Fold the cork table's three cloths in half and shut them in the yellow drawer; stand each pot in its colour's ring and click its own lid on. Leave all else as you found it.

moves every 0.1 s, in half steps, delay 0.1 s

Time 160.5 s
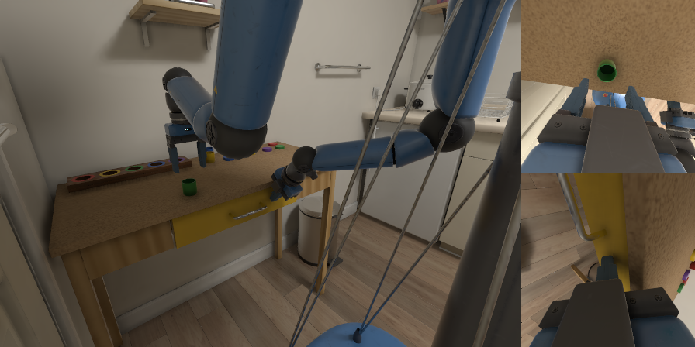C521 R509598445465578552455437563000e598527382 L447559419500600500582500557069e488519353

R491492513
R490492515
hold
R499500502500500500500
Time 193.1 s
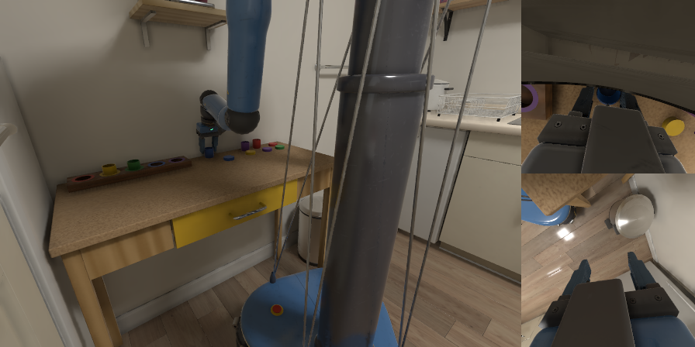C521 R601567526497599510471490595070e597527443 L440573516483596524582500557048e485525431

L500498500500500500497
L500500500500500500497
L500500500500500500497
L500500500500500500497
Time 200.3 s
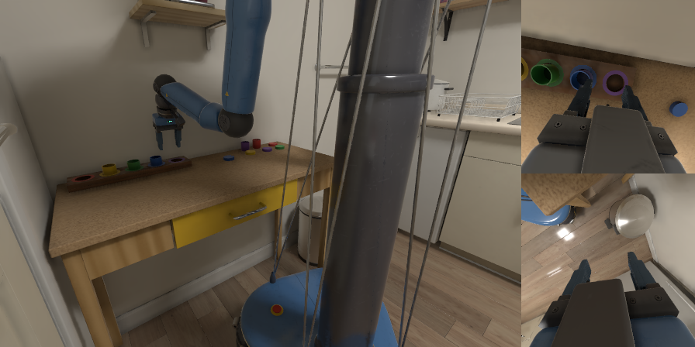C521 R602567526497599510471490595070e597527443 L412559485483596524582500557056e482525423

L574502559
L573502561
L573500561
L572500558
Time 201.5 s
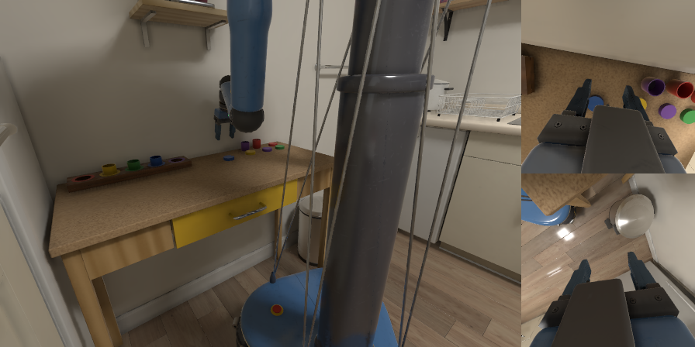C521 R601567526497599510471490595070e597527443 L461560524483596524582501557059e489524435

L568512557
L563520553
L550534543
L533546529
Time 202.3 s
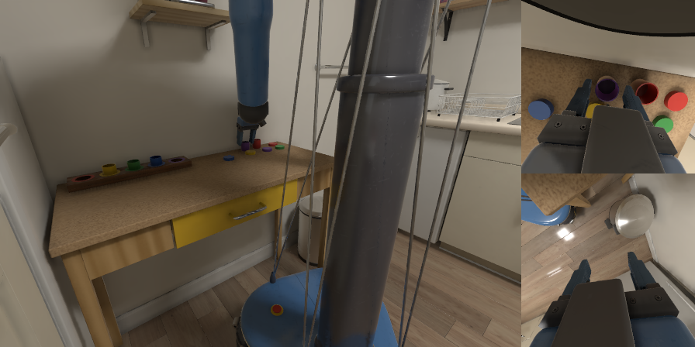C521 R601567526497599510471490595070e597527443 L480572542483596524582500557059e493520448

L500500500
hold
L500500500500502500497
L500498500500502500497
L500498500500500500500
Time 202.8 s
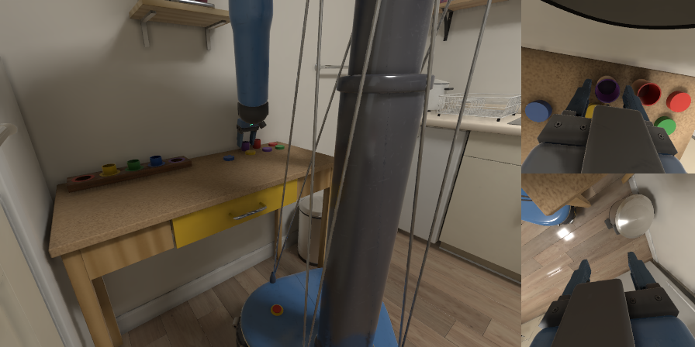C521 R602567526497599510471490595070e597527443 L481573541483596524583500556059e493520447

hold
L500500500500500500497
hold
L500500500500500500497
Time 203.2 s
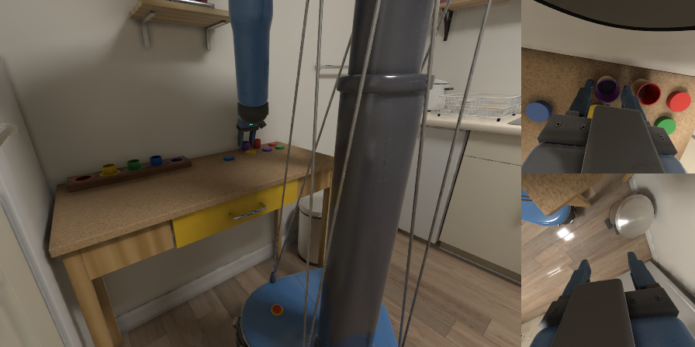C521 R601567526497599510471490595070e597527443 L480573541483596524583500556053e493520447

hold
L500498500500500500497
hold
L500500500500500500497
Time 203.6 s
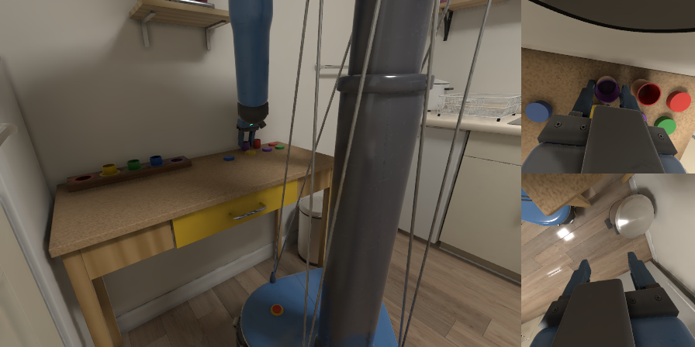C521 R601567526497599510471490595070e597527443 L480573541483596524583500556047e493520447

hold
L500500500500500500497
hold
L501498498500500500497
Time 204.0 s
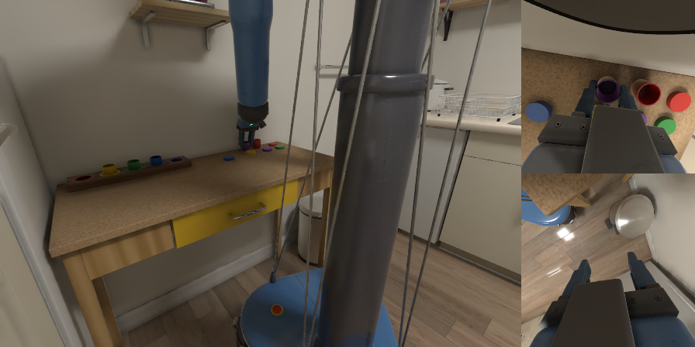C521 R601567526497599510471490595070e597527443 L480573541483596524583500556042e493520447

hold
L500500500500500500497
L500500500500500500497
L500500500500500500497
L500500500500500500497
L500498500500500500497
L500496500500500500497
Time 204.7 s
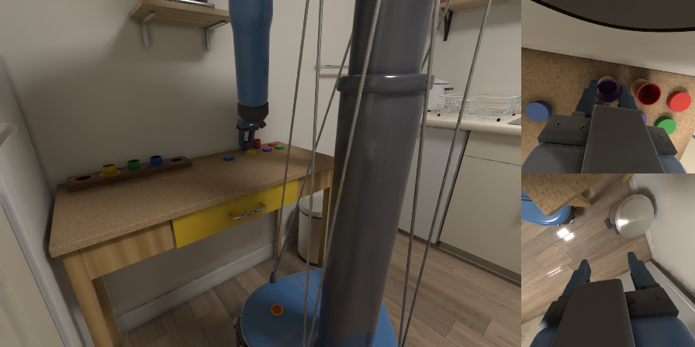C521 R601567526497599510471490595070e597527443 L481573541483596524583500556041e493520447

L500482500500500500497
L499464497500500500497
L497444491500500500497
L491434482500500500497
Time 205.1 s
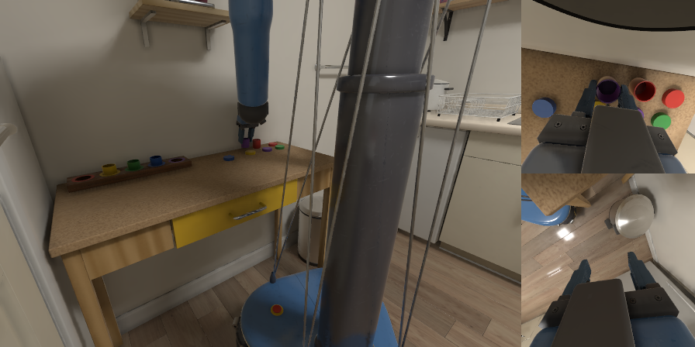C521 R601567526497599510471490595070e597527443 L480567541483596524583500556041e493520447

L478440470500500500497
L463452457500500500497
L450472451500500500497
L443486449500498500497
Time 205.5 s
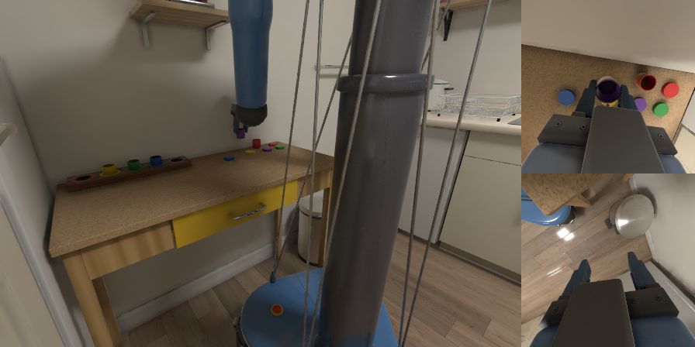C521 R602567526497599510471490595070e597527443 L474555533483595525583500556041e492521444

L437496447
L434498448
L436500451
L436500449
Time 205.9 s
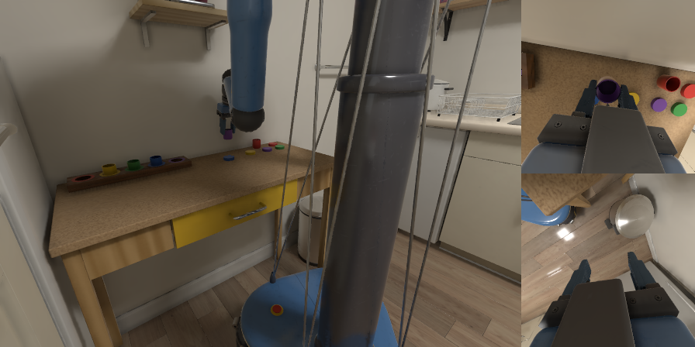C521 R601567526497599510471490595070e597527443 L460554522484595525582500557041e489524435

L436498449
L434498448
L434500448
L436500449
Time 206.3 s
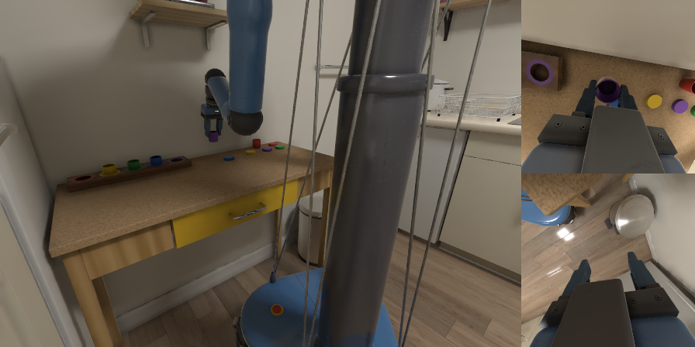C521 R601567526497599510471490595070e597527443 L446554510484595525582500557041e487525428

L436500449
L436500449
L434498450
L436500451
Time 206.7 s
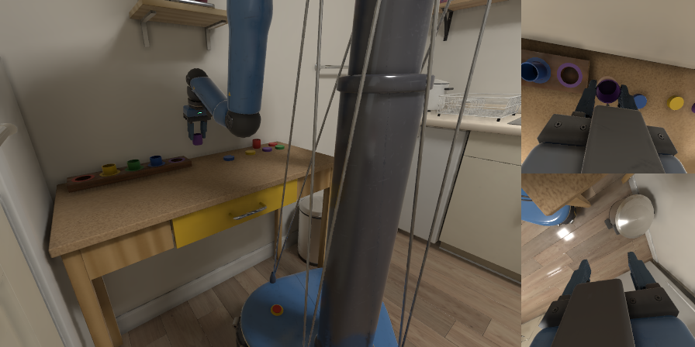C521 R601567526497599510471490595070e597527443 L432554499483595525582500557041e486526424

L438506451
L441514454
L451526464
L464538474
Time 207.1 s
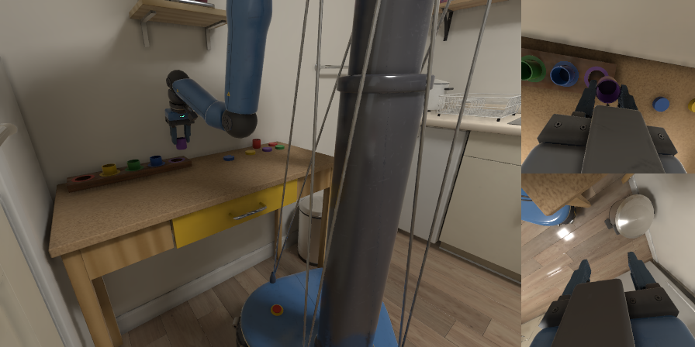C521 R601567526497599510471490595070e597527443 L418556489483595525582500557041e484526423

L481538486497500501497
L492530493497500501497
L497516497500500500497
L500506500502500501497
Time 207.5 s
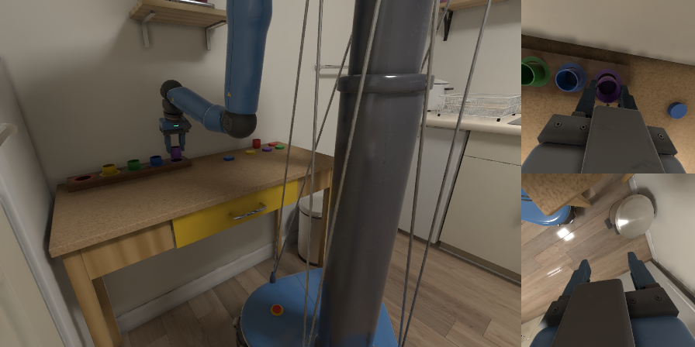C521 R601567526497599510471490595070e597527443 L414564486483596524582500557041e484526422

hold
L500498500500500500497
L501498498500500500497
L500500500500500500497
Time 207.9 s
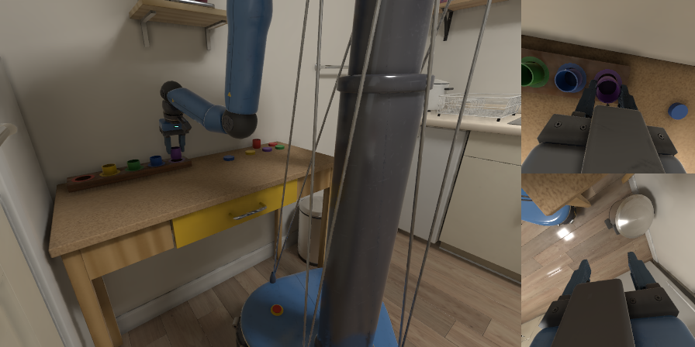C521 R601567526497599510471490595070e597527443 L414564486483595525582500557041e484526422

L500500500500500500497
L500498500500500500497
L500498500500500500497
L500500500500500500497
L502504501500500500497
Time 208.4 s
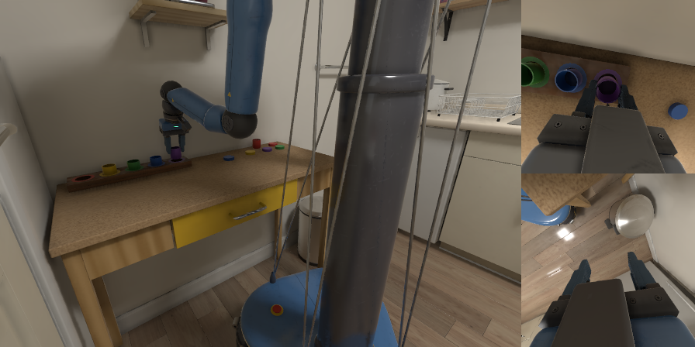C521 R601567526497599510471490595070e597527443 L414564486483595525582500557041e484526422

L501506503500500500497
L499508502500500500497
L500510500500500500497
L500510500500500500497
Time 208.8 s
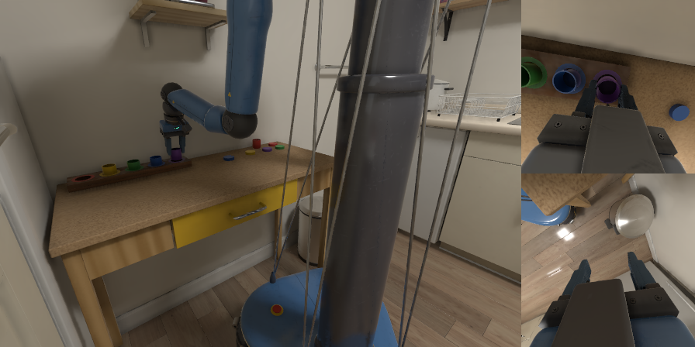C521 R601567526497599510471490595070e597527443 L414565486483595524582500557041e484526422

L500510500500500500497
L501510498500500500497
L501510498500500500497
L500510500500500500497
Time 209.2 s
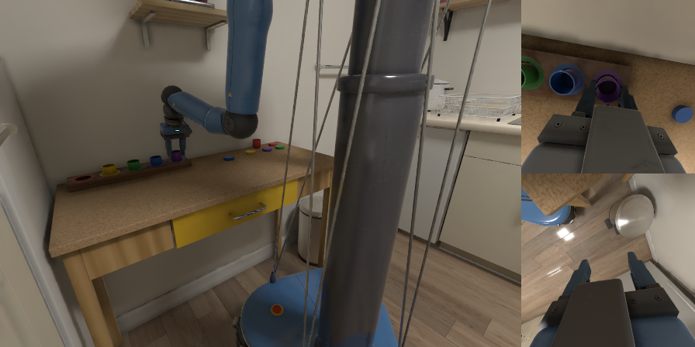C521 R601567526497599510471490595070e597527443 L414568486483595524582500557041e484526421

L500508500
L500506500
L500504500
L500504500
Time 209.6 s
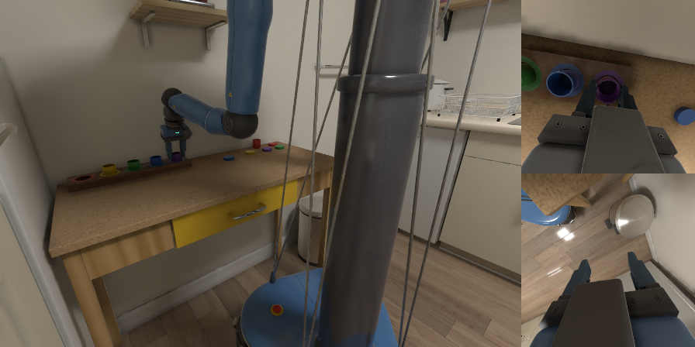C521 R601567526497599510471490595070e597527443 L414570486483596524582500557041e485526421

hold
L500506500
L500508500
L500500500
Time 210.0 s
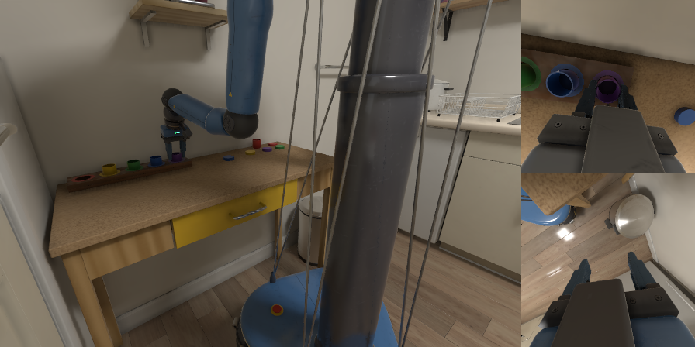C521 R602567526497599510471490595070e597527443 L414570486483595524582500557041e485526421

hold
hold
hold
hold
hold
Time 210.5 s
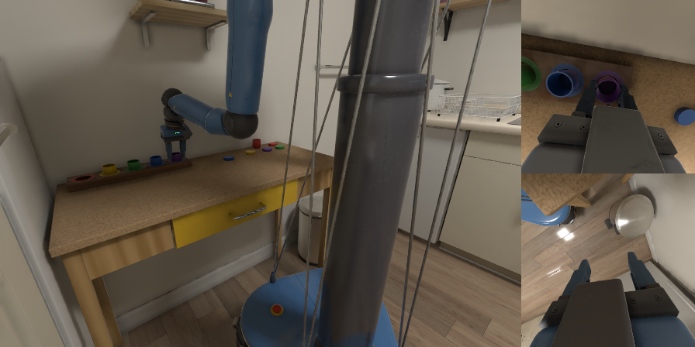C521 R601567526497599510471490595070e597527443 L414570486483595524582500557041e485526421

L500500500500500500515
hold
hold
hold
hold
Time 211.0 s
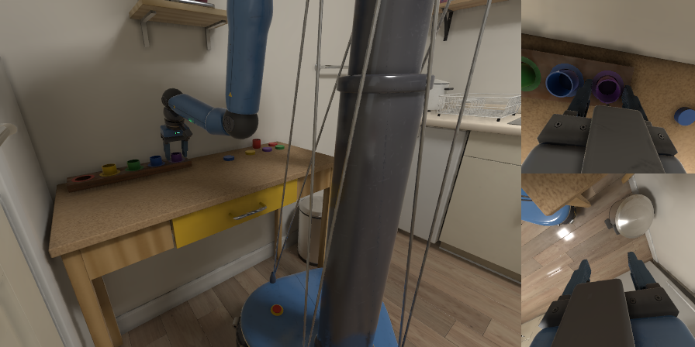C521 R601567526497599510471490595070e597527443 L414570486483595524582500557056e485526421

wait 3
L504482501
L510462503
L529452515
L548454528
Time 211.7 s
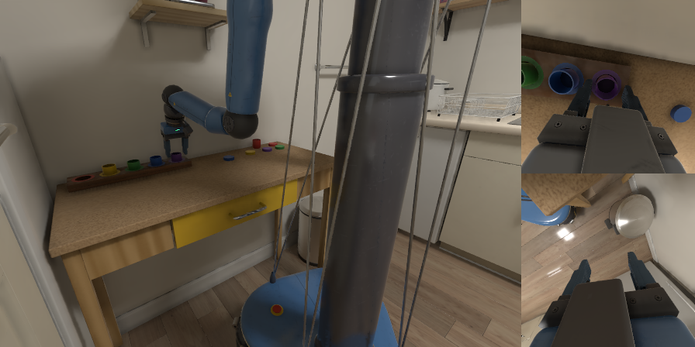C521 R601567526497599510471490595070e597527443 L415566487483595524582500557056e485526421

L563468541
L569486553498500499503
L569496559
L569500561501500498500
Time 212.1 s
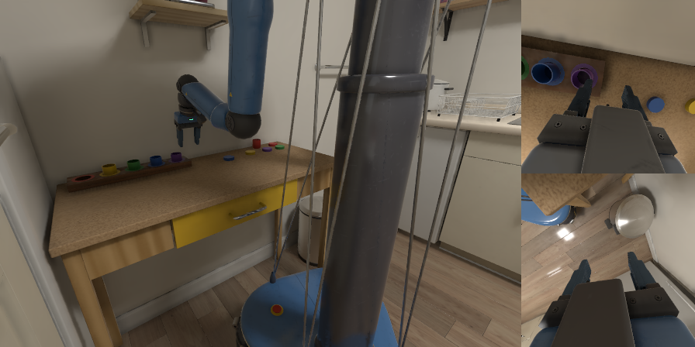C521 R602567526497599510471490595070e597527443 L428559495483596524582501557056e487526422

L571502560
L571502560
L571500560
L569498559
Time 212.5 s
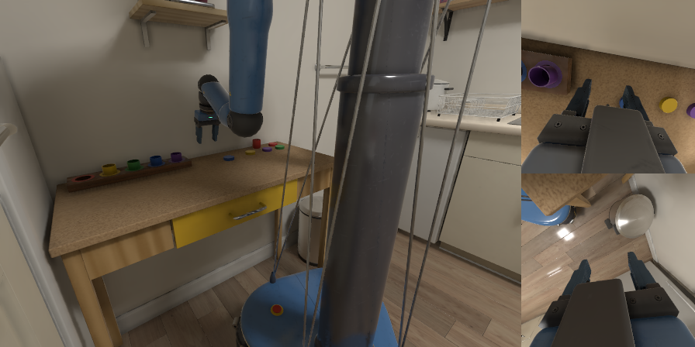C521 R601567526497599510471490595070e597527443 L444559509483596524582500557059e488525426

L569500559
L571500562
L571502562
L569500559
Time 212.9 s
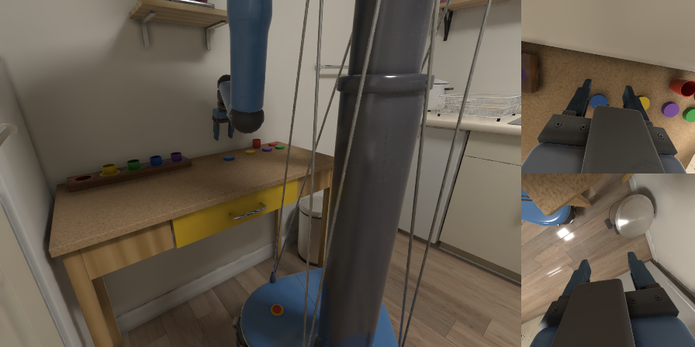C521 R601567526497599510471490595070e597527443 L459559522483596524582500557059e489524434

L569500559
L571500560
L571500560
L569502559
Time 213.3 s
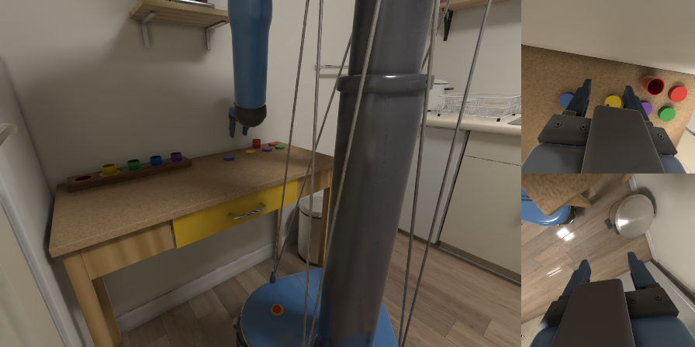C521 R601567526497599510471490595070e597527443 L475560536483596524582500557059e491521444

L568510559
L562520555
L546536542
L531546529
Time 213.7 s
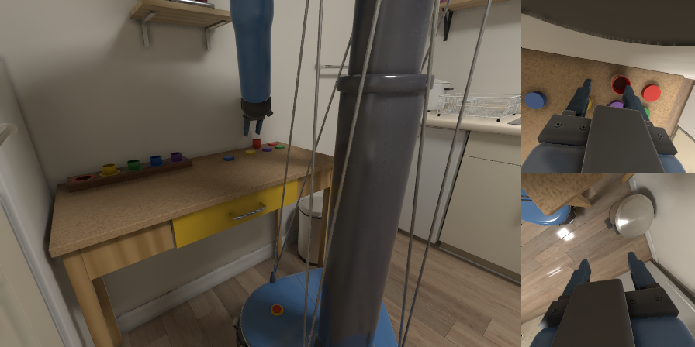C521 R602567526497599510471490595070e597527443 L490562549483596524582500557059e496516456

L516544516
L505536506
L500520500
hold
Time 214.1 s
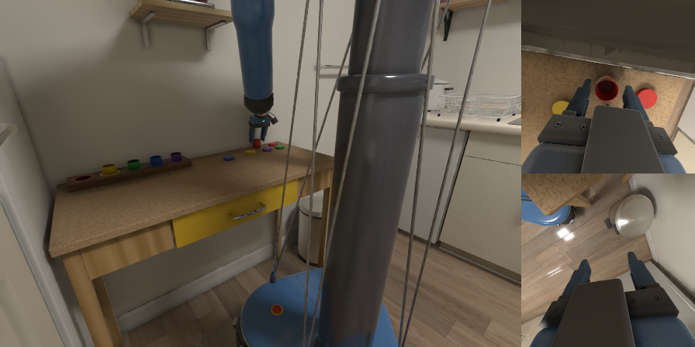C521 R601567526497599510471490595070e597527443 L494572553483596524582500557059e498514459

hold
hold
L500500500500500500497
L500500500500500500497
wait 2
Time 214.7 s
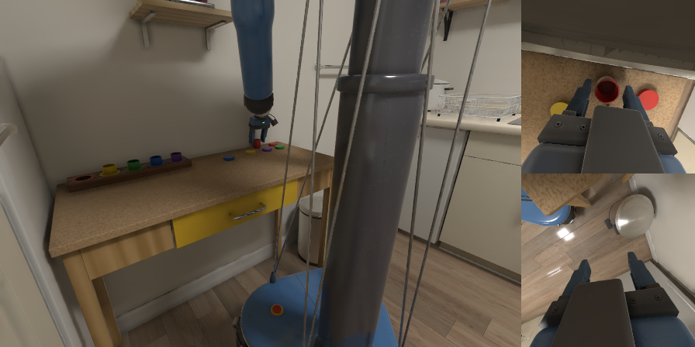C521 R602567526497599510471490595070e597527443 L494573553484596524582500557059e498514459

hold
L500498500500500500497
hold
L500500500500500500497
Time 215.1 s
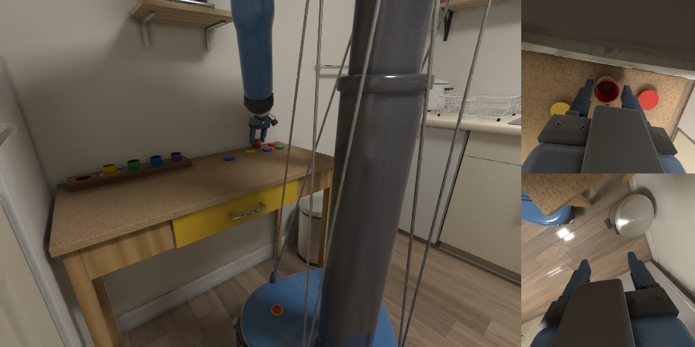C521 R602567526497599510471490595070e597527443 L494572553484596524582500557053e498514459

hold
L500498500500500500497
hold
L500500500500500500497
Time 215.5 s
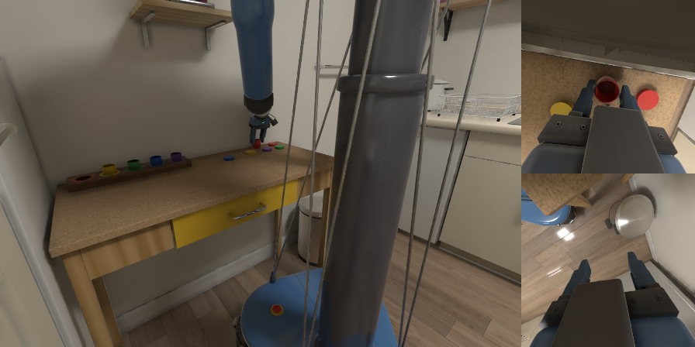C521 R601567526497599510471490595070e597527443 L494572553484596524582500557047e498514459

hold
L500500500500500500497
hold
L501498498500500500497
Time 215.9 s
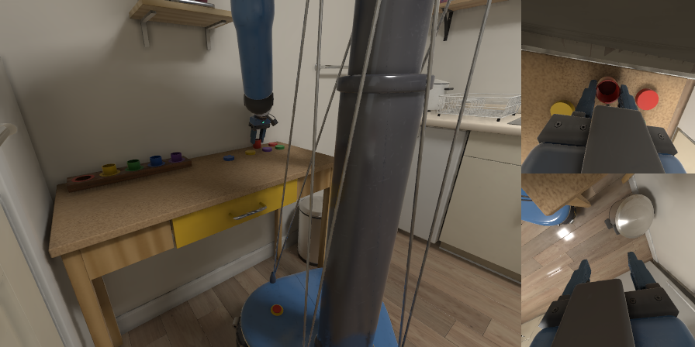C521 R601567526497599510471490595070e597527443 L494572553484596524582500557042e498514459

hold
L500500500500500500497
L500500500500500500497
L498500499500500500497
L498500499500500500497
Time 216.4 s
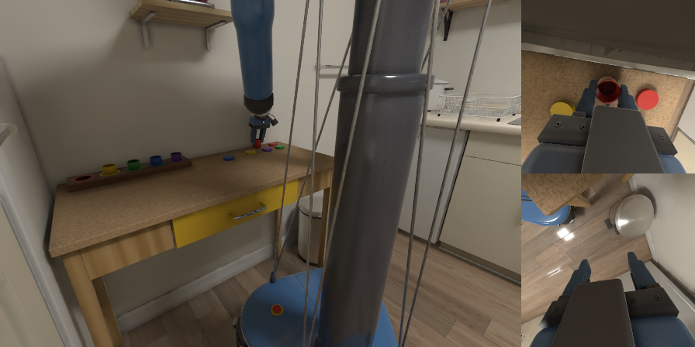C521 R601567526497599510471490595070e597527443 L494572553484596524582500557041e498514459

L500498500500500500497
L500498500500500500497
L500488500502500501497
L501472498502500501497
L500452494500500500497
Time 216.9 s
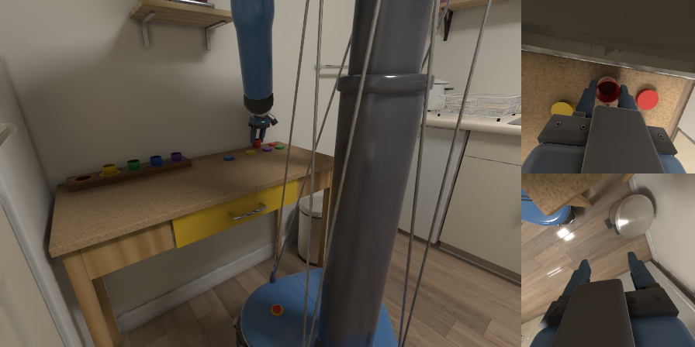C521 R601567526497599510471490595070e597527443 L494571553483596524582500557041e498514459

L496434486498500499497
L484434470500500500497
L471448451500500500497
L455468442500500500497
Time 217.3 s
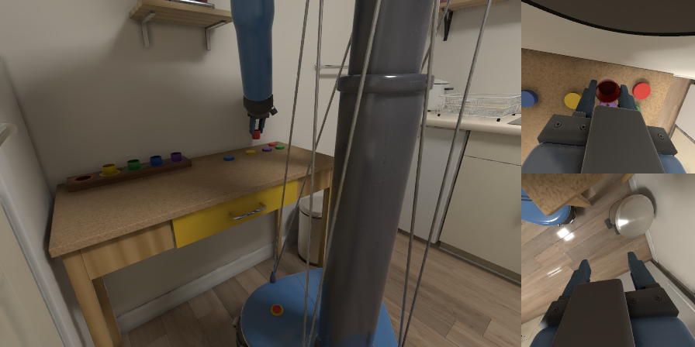C521 R602567527497599510471490595070e597527443 L493559550484596525582500557041e497516456

L443484442500500500497
L434494444497500501497
L429500446497500501497
L428502448500498500497
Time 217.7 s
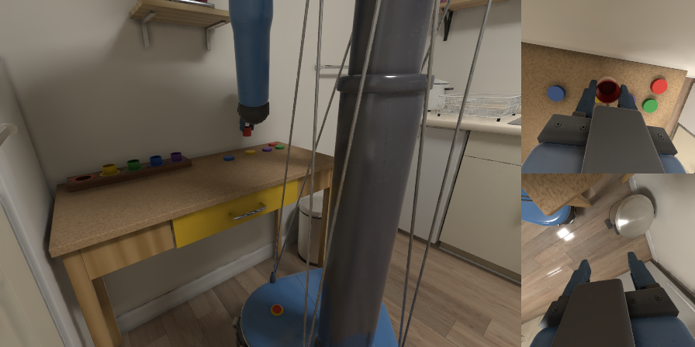C521 R601567526497599510471490595070e597527443 L481554537484596525583500556041e493521446

L428500448500498500497
L429500446
L429500446
L430500449499500502497
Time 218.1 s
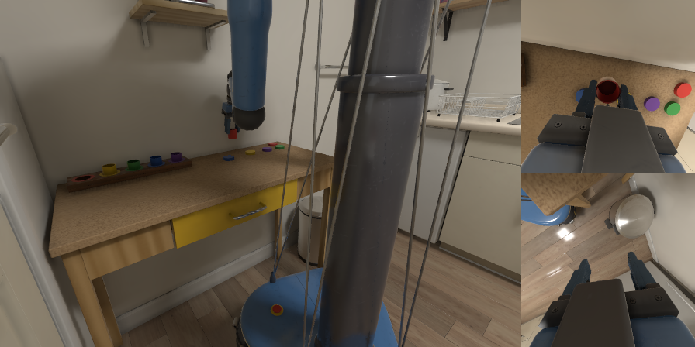C521 R602567526497599510471490595070e597527443 L465554525484596524582500557041e489523437

L430500449499500502497
L431500447500500500497
L429498446500500500497
L428500448
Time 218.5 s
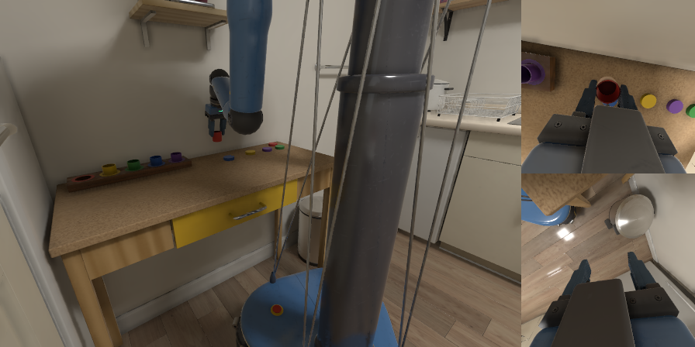C521 R601567526497599510471490595070e597527443 L449554514484596525582500557041e487525430

L428500448499500502497
L429500446499500502497
L431500447500500500497
L430498449498500499497
